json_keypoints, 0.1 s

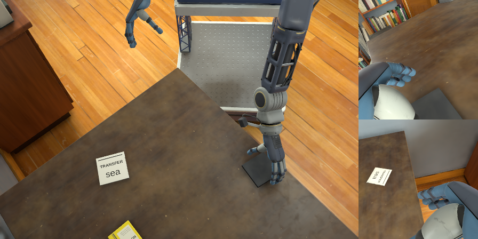R 564 -272 1045, 61 44 -66, 19 -89 -42, 81, tips 13 -10 103, 18 89 104, 3 90 105, -11 90 102. L 872 93 828, 34 -33 -88, -80 -60 -8, 81, tips 13 18 99, 18 -96 100, 3 -97 101, -11 -98 98. Camera 1294 -37 1911, -46 -11 -88, -9 99 -8
{"right": {"points": [490.4, -325.4, 1124.2, 553.9, -227.7, 1066.3, 573.4, -317.0, 1024.3], "thumb": [12.5, -10.3, 103.3], "index": [17.8, 89.0, 104.3], "middle": [3.3, 89.6, 105.3], "ring": [-10.6, 89.9, 102.2]}, "left": {"points": [832.1, 132.7, 933.7, 832.2, 62.6, 824.1, 912.4, 122.8, 831.8], "thumb": [12.6, 18.1, 99.4], "index": [17.7, -96.4, 100.2], "middle": [3.3, -97.4, 101.2], "ring": [-10.6, -97.6, 97.7]}}

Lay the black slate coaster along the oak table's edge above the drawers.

{"right": {"points": [490.4, -325.5, 1124.2, 554.0, -227.9, 1066.3, 573.4, -317.2, 1024.4]}, "left": {"points": [827.9, 128.9, 922.2, 827.8, 58.4, 812.8, 908.0, 118.7, 820.2], "thumb": [12.6, 17.9, 98.8], "index": [17.6, -96.8, 100.6], "middle": [3.3, -97.5, 101.2], "ring": [-10.7, -97.5, 98.3]}}
